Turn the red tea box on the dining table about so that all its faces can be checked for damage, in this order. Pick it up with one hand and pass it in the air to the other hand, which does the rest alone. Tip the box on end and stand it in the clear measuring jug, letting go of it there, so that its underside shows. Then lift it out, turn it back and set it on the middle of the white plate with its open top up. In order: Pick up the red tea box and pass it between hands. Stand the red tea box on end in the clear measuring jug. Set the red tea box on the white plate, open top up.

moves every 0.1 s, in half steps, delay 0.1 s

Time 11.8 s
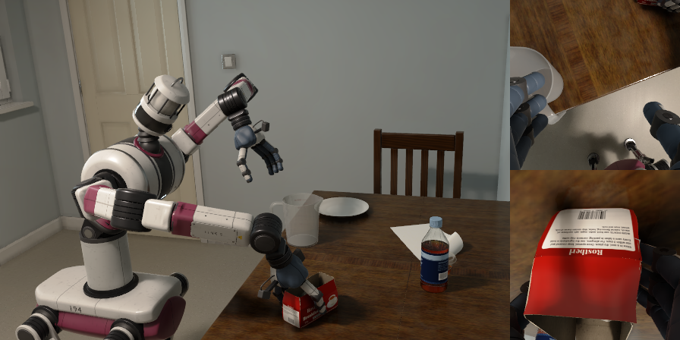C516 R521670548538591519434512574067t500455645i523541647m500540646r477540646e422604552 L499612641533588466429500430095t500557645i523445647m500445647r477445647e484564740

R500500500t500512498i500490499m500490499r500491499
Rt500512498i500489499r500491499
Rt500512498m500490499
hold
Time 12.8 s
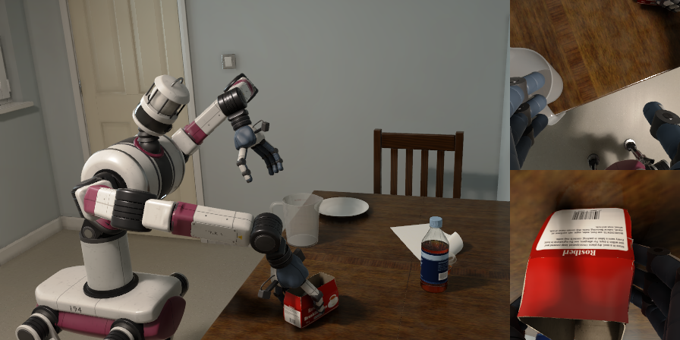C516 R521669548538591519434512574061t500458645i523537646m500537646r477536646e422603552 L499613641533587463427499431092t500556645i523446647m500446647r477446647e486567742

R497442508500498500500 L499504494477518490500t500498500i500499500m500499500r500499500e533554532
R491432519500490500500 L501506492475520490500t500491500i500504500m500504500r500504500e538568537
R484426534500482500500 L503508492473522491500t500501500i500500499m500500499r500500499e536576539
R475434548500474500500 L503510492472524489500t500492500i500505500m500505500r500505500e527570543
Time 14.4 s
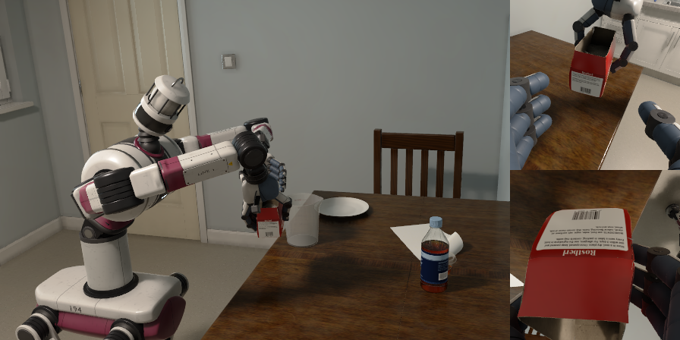C516 R501627588516591538401513511061t500458645i523537646m500537646r477536646e416591551 L500617632506525403400497493086t500552645i523449647m500449647r477449647e497610767

R490482523502488500500 L503502494489510496500
R492490511
hold
R500500500 L502502500500500500500
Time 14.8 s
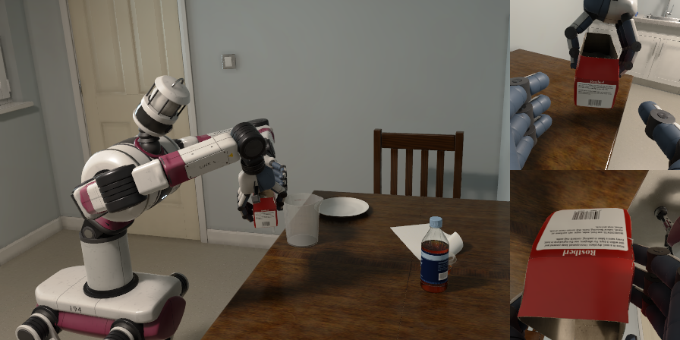C516 R499623594512591540401513502061t500458645i523537646m500537646r477536646e417590552 L500618631499516401400500501086t500552645i523449647m500449647r477449647e497610768

hold
R500498500
L499500496
L499504484
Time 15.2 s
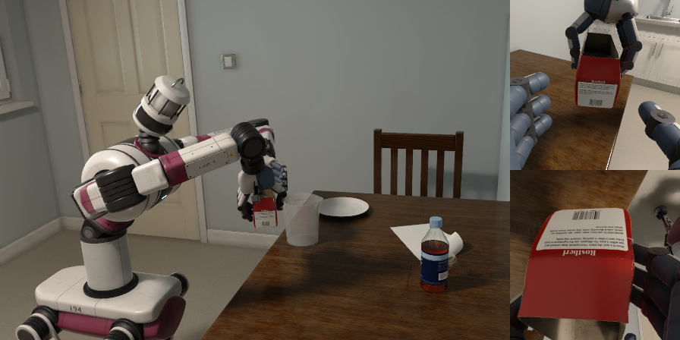C516 R499623594512591540401512502061t500458645i523537646m500537646r477536646e417590552 L500618631499516401400500501086t500552645i523449647m500449647r477449647e497610767

L497506469t500498500i500502500m500502500r500502500
L498506453t500495500
L500508443t500496500i500503500m500503500r500503500
L500508445498500498500t500498500i500501500m500501500r500501500
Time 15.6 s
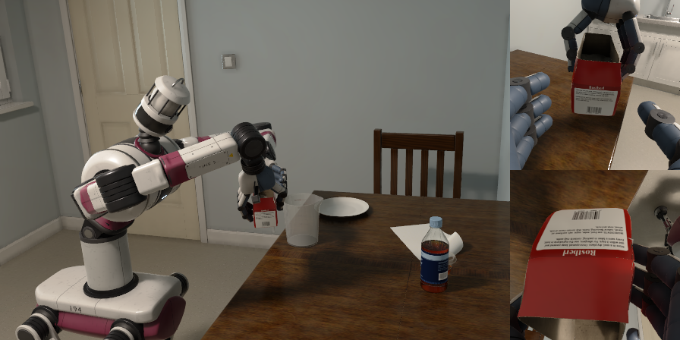C516 R499623594512591540401512502061t500458645i523537646m500537646r477536646e417590552 L500619624499516401400500501083t500551645i523450647m500450647r477450647e500613761

L498506453t500495500i500502500m500503500r500503500
L500504465500498500500t500498500i500505500m500505500r500505500
L500504478t500498500
L500502490t500499500i500505500m500505500r500505500
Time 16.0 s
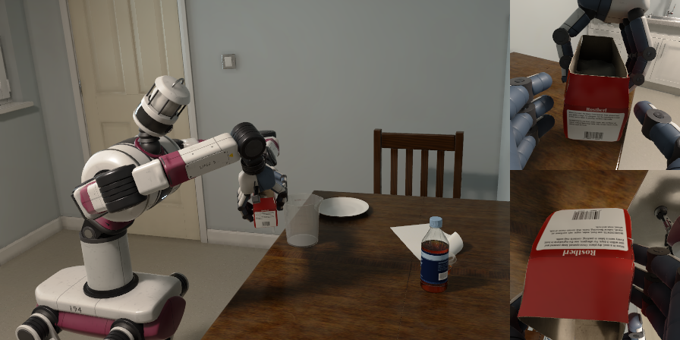C516 R499623594512591540401512502061t500458645i523537646m500537646r477536646e417590552 L500621614499516401400501501077t500547645i523452647m500453647r477453647e503618751

Lt500498500i500504500
hold
L500500500t500493500i500506500m500506500r500506500
Lt500490500i500512500m500512500r500512500
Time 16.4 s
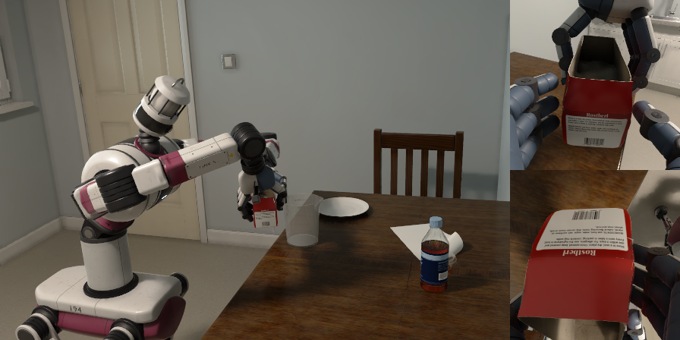C516 R499623594512591540401512502061t500458645i523537646m500537646r477536646e417590552 L500621612500516401400501500069t500545645i523458647m500458647r477458647e503619749

Lt500489500i500512500m500512500r500512500
Lt500500499i500499500m500499500r500499500
Lt500495499i500497499m500500499r500500499
Lt500489498i500500499m500502499r500503499
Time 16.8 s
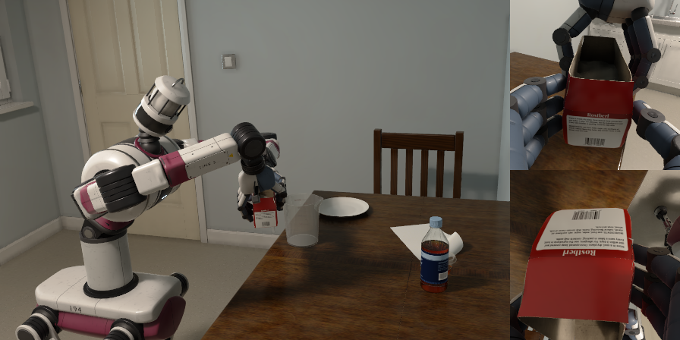C516 R499623594512591540401512502061t500458645i523537646m500537646r477536646e417590552 L500621613500516401400501500063t500543645i523464647m500462647r477462647e503619749

Lt500486498i500505499m500506499r500506499
hold
Lt500486498i500507499m500509499r500509499
Lr500510499
Lm500509499
Rt500510499i500494499m500494499r500495499 Lr500509499
R500500500t500503500i500498500m500498500r500498500
Rt500499500i500501500m500501500r500501500
Rt500498500i500502500m500502500r500502500
Rt500497500i500503500m500504500r500504500
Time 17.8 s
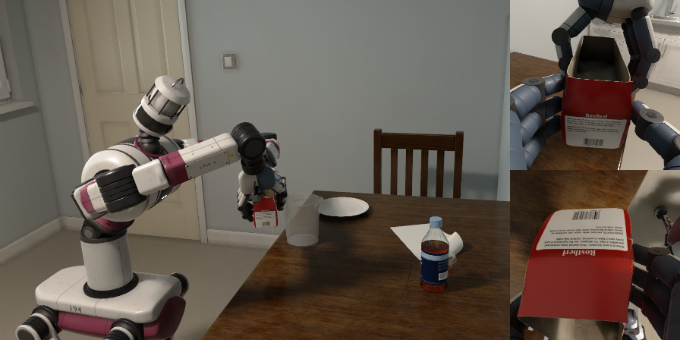C516 R499623594512591540401512502063t500456645i523538646m500537646r477537646e417590552 L500621612500516401400501500060t500540645i523465646m500463647r477462647e503619749

Rt500496500i500504500m500505500r500505500
Rt500494500i500508500m500508500r500509500
Rt500497500m500507500
hold
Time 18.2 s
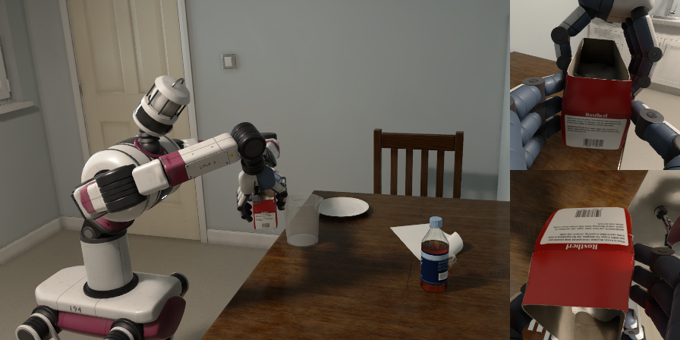C516 R499623594512591540401512502074t500452645i523544647m500544646r477543646e417590552 L500621612500516401400501500060t500540645i523465646m500463647r477463647e503619749

hold
R498496498t500497500i500504500m500504500r500504500
R496474489t500489500i500511500m500512500r500512500
R492448476m500511500e503490505
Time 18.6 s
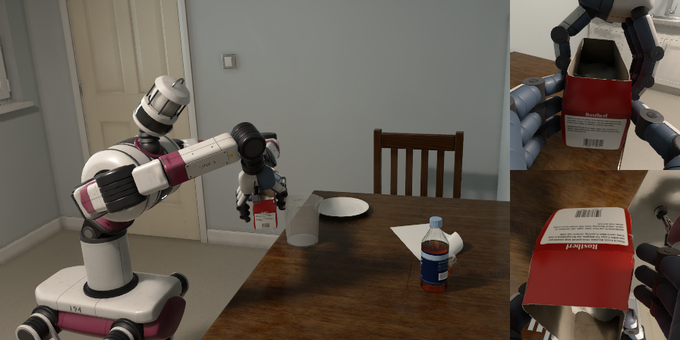C516 R499622593512591540401512502080t500451645i523548647m500548647r477548646e416589553 L500621612500516401400501500060t500540645i523465646m500463647r477463647e503619749

R488430463i500508500e505492505
R487426449r500503500e503488507 L500498502
R483444426 L503494507504498501500
R479466411 L505486515510494502500
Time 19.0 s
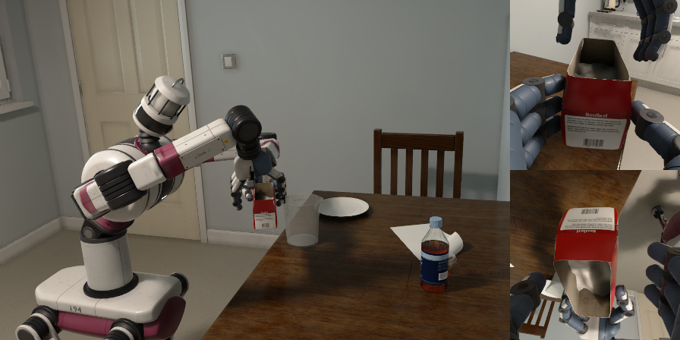C516 R497610586512591541401512502098t500442645i523558647m500558647r477557646e417588553 L500621613500516401400501500060t500540645i523465646m500463647r477463647e503619749

R479486411 L508478524515490505500
R483498424e499514492 L515472531521488508500
R488500443e512534492 L517466540527486509500
R491502462e521536494 L517462544531484510500
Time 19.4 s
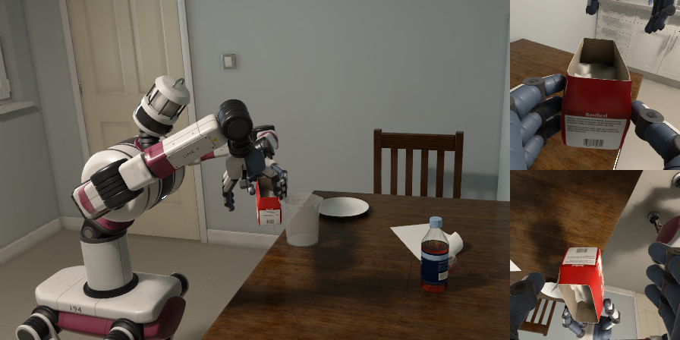C516 R493605568512591541401512502099t500441645i523558647m500558647r477558646e415588552 L502617618506527404400497494060t500540645i523465646m500463647r477463646e502611753

R497502481e514522499 L518464546533482510500
L518466546533482510500
L516468546531482508500
R498500502 L516472546531482508500
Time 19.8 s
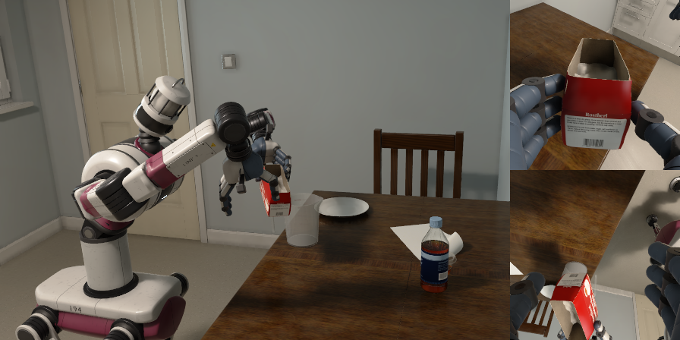C516 R491605563512591541401512502099t500441645i523558647m500558647r477558646e417593552 L507609629515552416403493478060t500540645i523465646m500463647r477463647e497593756

L519478544533482510500
L519478544533482510500
L519480544533482508500
L519484544533480508500e487462479
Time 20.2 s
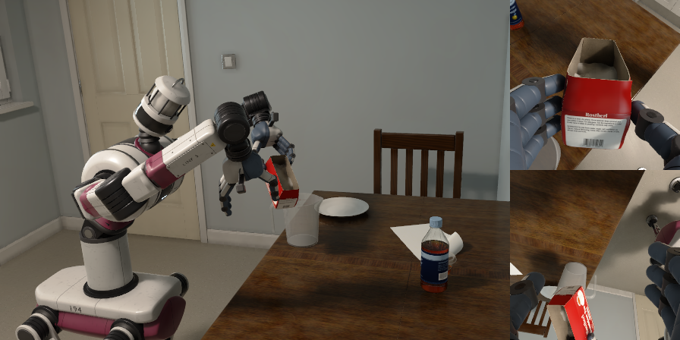C516 R491605563512591540401512502099t500441645i523558647m500558647r477558646e417593551 L510605638521569431406493465060t500540645i523465646m500463647r477463647e495585755

L521488542533480510500e497482473
L521492542533482510500e499486469
L521496542533482510500e499486469
L519496544533482508500e501490470
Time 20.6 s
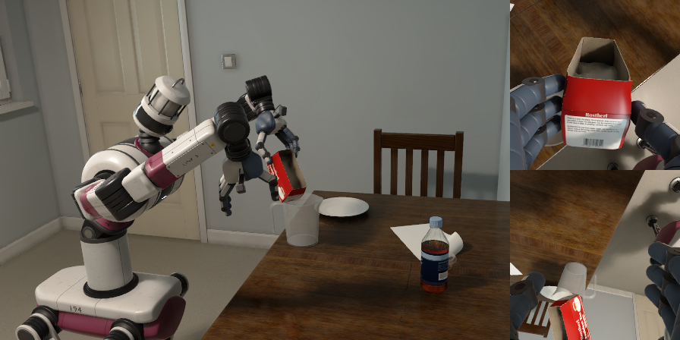C516 R491605563512591540401512502099t500441645i523558647m500558647r477558646e417593551 L514603648523585453413497451060t500540645i523465646m500463647r477463647e493580750

L521502542533482508500e502494468
L521506540531482508500
L518504536527482507500
L515504531523486506500
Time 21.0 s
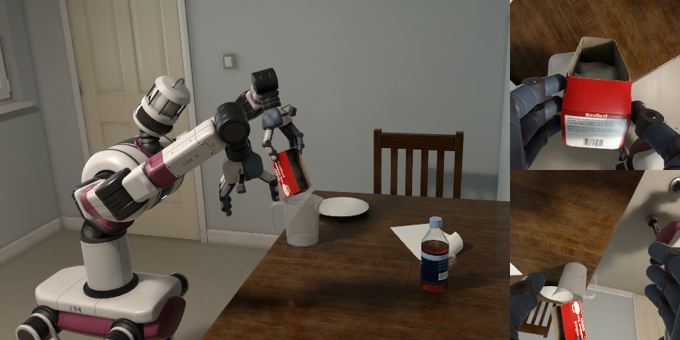C516 R492606563512591540401512502099t500441645i523558647m500558647r477558646e417593551 L518604658522595477420504440060t500540645i523465646m500463647r477463647e493578744

L510506522517490505500
L508504514510494502500
L503500507506498501500
L502498502
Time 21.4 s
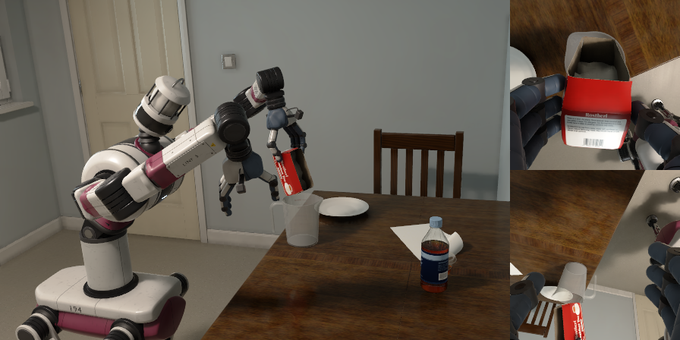C516 R491605563512591540401512502099t500441645i523558647m500558647r477558646e417593551 L521605663519598491425509435060t500540645i523465646m500463647r477463647e492576741

hold
hold
hold
hold
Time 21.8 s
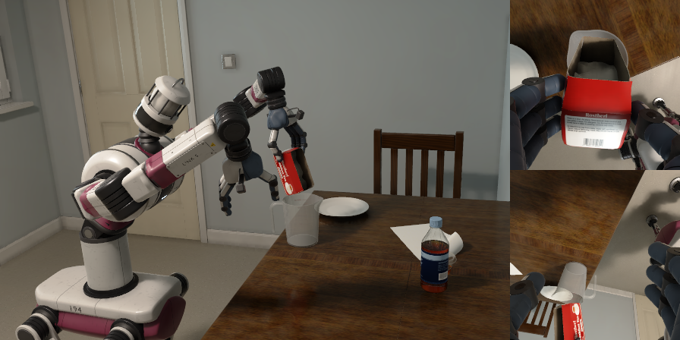C516 R491605563512591540401512502099t500441645i523558647m500558647r477558646e417593551 L521604664519598493425509435060t500540645i523465646m500463647r477463647e492575740

L500506502502500500500
L502514502504500503500
L509520497506500509500
L516526489510500514500
L523534484513500519500e511522447
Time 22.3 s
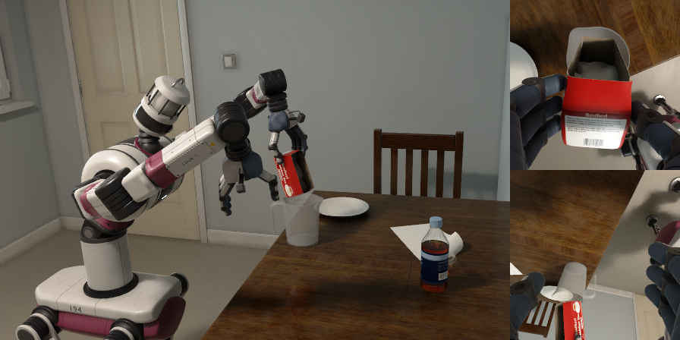C516 R491605563512591540401512502099t500441645i523558647m500558647r477558646e417593551 L522608663514599496424508435060t500540645i523465646m500463647r477463647e493577736

L524540482515500519500e512530441
L521546485511500516500e510528453
L516550489508500512500
L512548492507500507500
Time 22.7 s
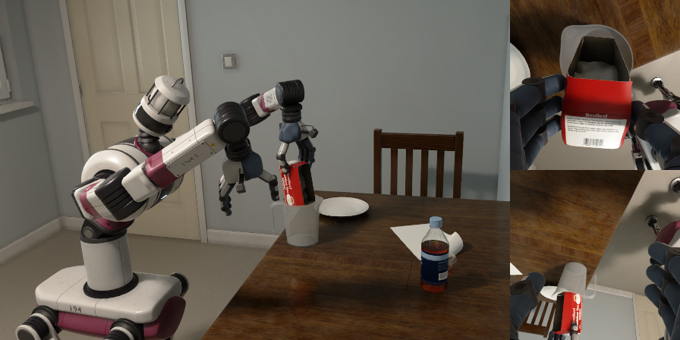C516 R491605563512591540401512502099t500441645i523558647m500558647r477558646e417593551 L526616660502600505423504436060t500540645i523465646m500463647r477463647e495582728

L507548495505500507500
L505544497503500505500
L504538499
L502528498502500500500
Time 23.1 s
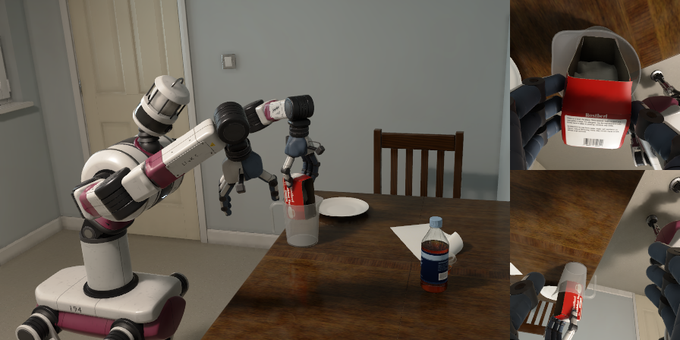C516 R491605563512591540401512502099t500441645i523558647m500558647r477558646e417593551 L528627659496600509423503436060t500540645i523465646m500463647r477463647e497587725

L500520498502500502500
L500512498
Le504510501
hold
